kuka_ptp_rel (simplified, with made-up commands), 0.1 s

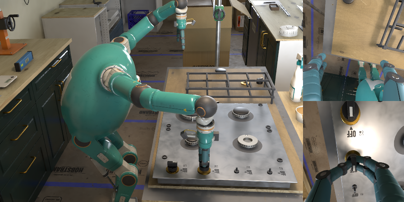R joints 85 99 -56 33 100 -102 -121, 392 -733 100, 1 9 -100, 17 98 9, 5, tips 0 -11 143, 12 12 145, -12 11 146. L joints 120 78 -54 104 -66 115 -29, 446 242 231, 0 1 -100, 0 -100 -1, 126, tips 0 75 145, 12 -74 147, -12 -74 147. Torso joints 386. Base. Camera 182 -1734 868, 3 89 -45, 100 -6 -5

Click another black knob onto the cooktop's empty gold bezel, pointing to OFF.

R: PTP_REL {A1 -0.89, A2 -0.04, A3 -0.03, A4 0.17, A5 0.69, A6 0.60, A7 0.02}
R: GRIP(0.0)
L: PTP_REL {A1 0.03, A2 -0.10, A3 -0.03, A4 -0.06, A5 -0.03, A6 0.02, A7 0.04}
